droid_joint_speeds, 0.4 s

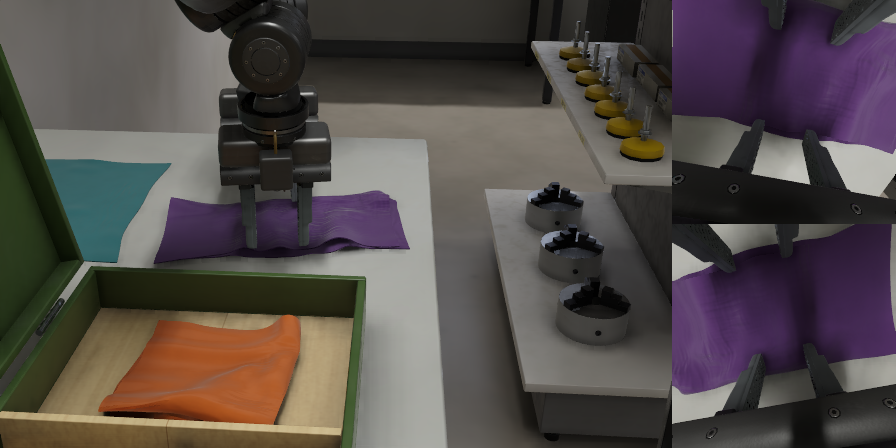R joints 57 7 -100 74 -61 -21 37, 423 -29 27, -6 13 -99, 91 42 0, 44. L joints 59 12 -112 92 -56 -32 100, 374 69 26, 4 -9 -100, -91 -42 0, 44. Torso joints 944. Base. Camera 51 802 432, 30 -85 -44, -94 -33 0

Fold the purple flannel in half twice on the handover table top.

[-0.03, -0.02, -0.04, -0.09, 0.06, 0.02, -0.07, 0.60, -0.05, 0.01, -0.02, -0.07, 0.08, -0.01, -0.08, 0.60, 0.001, 0.000, 0.000, 0.000]
